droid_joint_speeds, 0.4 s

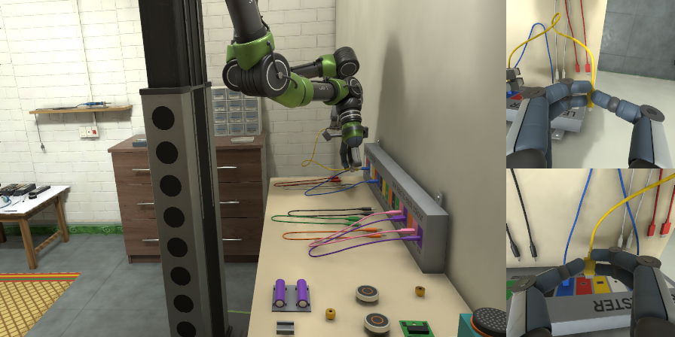R joints -54 12 73 -27 -105 -52, 366 103 884, 0 12 -99, -25 96 11, 9, tips 0 -16 127, 12 9 130, -12 12 130. L joints 8 -17 118 -36 -104 -100, 314 304 971, -11 -11 -99, -14 98 -10, 0, tips 0 9 125, 12 -7 129, -12 -9 130. Torso joints 801. Base. Camera 321 -1067 1225, -21 94 -27, 98 20 -5

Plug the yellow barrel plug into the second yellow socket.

[-0.06, 0.31, -0.59, -0.02, 0.08, 0.18, 1.00, 0.000, 0.000, 0.000, 0.000, 0.000, 0.000, 0.000, 0.000, 0.000, 0.08, 0.04, -0.03, -0.03, 0.00, -0.06, 1.00, 0.000, 0.000, 0.000, 0.000, 0.000, 0.000, 0.000, 0.000, 0.000, 0.000, 0.000, 0.000, 0.000]
